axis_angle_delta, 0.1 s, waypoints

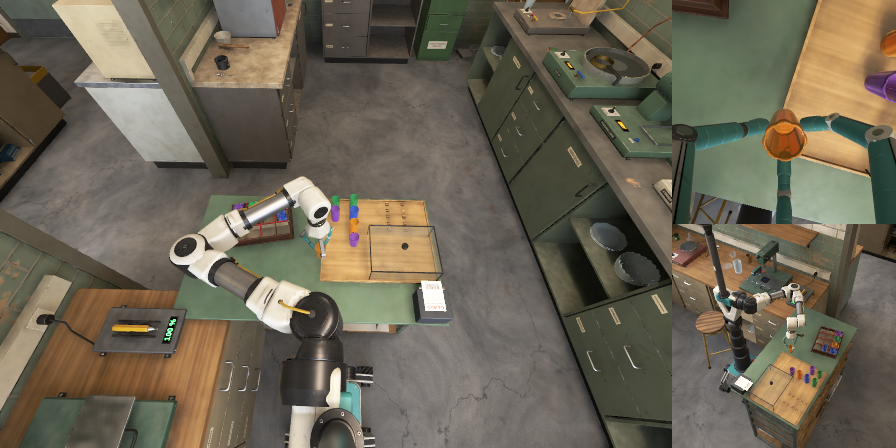R 55 -546 139, 0 0 -100, -98 20 0, 37, tips 0 -24 198, 22 12 199, -22 13 199. Base. Head -88 58. Camera -21 -79 1079, 2 -52 -85, -100 -3 0

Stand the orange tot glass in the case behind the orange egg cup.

position: 13.7 -10.3 1.4; rotation: 0.22 -0.98 0.01 0.3; gripper: 2.3; thumb: 0.0 1.3 -0.3; index: -2.1 -0.9 -0.7; middle: 2.1 -1.2 -0.7
base: 0.1 0.0 0.0
head: 0.7 0.0
